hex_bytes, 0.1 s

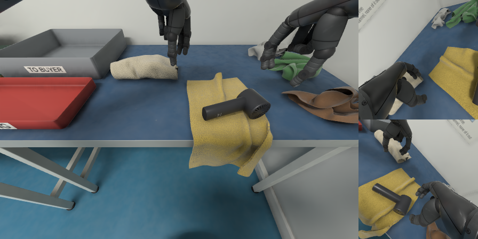R 207 126 243, -1 100 -1, -28 0 96, 54, tips 15 12 124, 24 81 125, 6 81 125, -10 40 66, -22 39 60. L -3 132 339, 0 100 -1, -31 -1 -95, 53, tips 15 -13 124, 24 -81 126, 6 -81 125, -10 -40 66, -21 -39 59. Base. Head 0 20. Camera 1033, 0 75 66, 100 0 0

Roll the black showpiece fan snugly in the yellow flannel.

7A68B380B7FD7F884E6EB8008008008008008008008008008008008008008008008437C88078077FC7DF722800800800800800800800800800800800800800800800800800800800800
